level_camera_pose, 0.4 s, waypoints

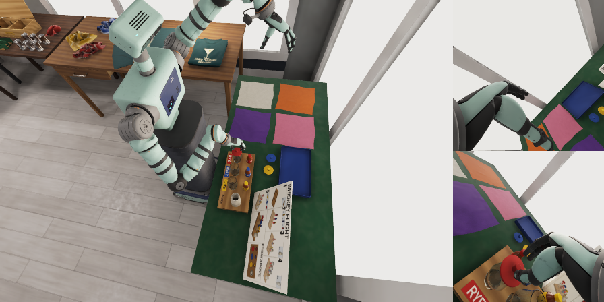R -3 973 555, 5 100 0, 100 -5 -2, 30, tips 13 18 105, 18 61 105, 4 61 106. L 149 469 677, 0 100 0, -97 0 23, 81, tips 13 10 103, 18 -89 104, 3 -90 105. Base. Camera 1129, -5 87 49, 100 6 0
R499743389505600500600495498030t500500500i500500500m500500500 L537617419500600500403500523081t500500500i500500500m500500500 B500500500

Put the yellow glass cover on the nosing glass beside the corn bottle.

R512738384501600500599499489034t500498500i500502500m500502500
